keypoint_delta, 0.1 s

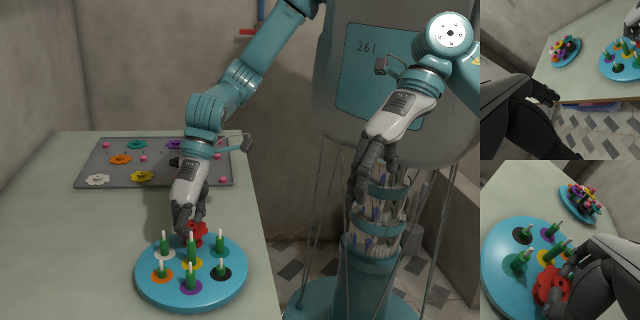R -80 460 625, 0 100 1, -36 1 -93, 8, tips 18 31 107, 18 62 108, 6 45 63. L 214 299 548, 0 100 0, 69 0 72, 96, tips 15 12 123, 21 -106 124, 4 -106 125. Base. Camera 1290, 1 44 90, 100 -2 0

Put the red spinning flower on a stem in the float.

R500506500497500493503500507t498505498i501494497m500500500 L500500500 B500500500
